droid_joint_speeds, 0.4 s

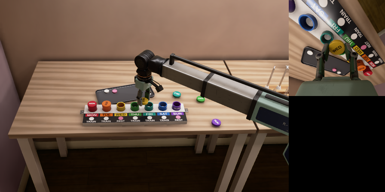R joints 37 90 168 168 0 -90 6, 685 -476 942, 0 1 -100, 68 74 0, 43. Torso joints 684. Base. Camera 753 573 1842, -5 -77 -64, -100 4 3

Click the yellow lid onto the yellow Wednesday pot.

[-0.09, 0.00, 0.083, 0.083, 0.00, 0.01, 0.77, 0.64, 0.000, 0.000, 0.000, 0.000]
